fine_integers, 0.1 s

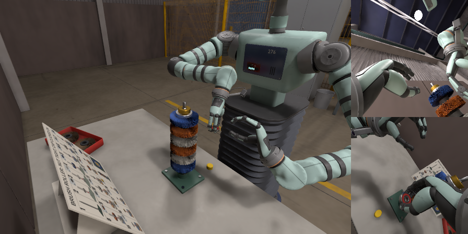R 414 38 212, 0 1 -100, 94 34 0, 23, tips 13 21 104, 20 56 105, 5 56 105. L 472 155 291, 37 -93 0, 0 0 -100, 29, tips 13 -19 105, 21 -60 105, 6 -60 105. Base. Camera 914 438 585, -54 -70 -46, -79 61 0
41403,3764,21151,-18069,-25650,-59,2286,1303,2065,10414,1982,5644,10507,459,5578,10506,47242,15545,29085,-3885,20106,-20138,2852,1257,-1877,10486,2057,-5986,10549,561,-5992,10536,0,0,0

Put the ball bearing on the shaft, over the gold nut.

42590,3578,26924,-18081,-25634,21,828,1554,4443,9605,1823,4455,10125,450,4457,10080,47261,15552,29087,-3883,20118,-20123,2837,1287,-1814,10486,2054,-5991,10547,557,-5982,10536,-8,0,2
